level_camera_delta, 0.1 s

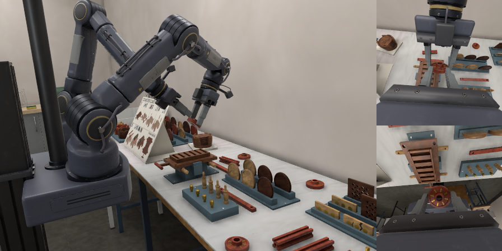R 11 215 1130, -45 87 -21, 43 0 -90, 57. L -22 179 1116, 64 71 30, 42 0 -91, 31. Base. Camera 440, -2 20 98, 100 8 0

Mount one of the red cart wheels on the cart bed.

R493503498499500501490 L500500500 B500500500
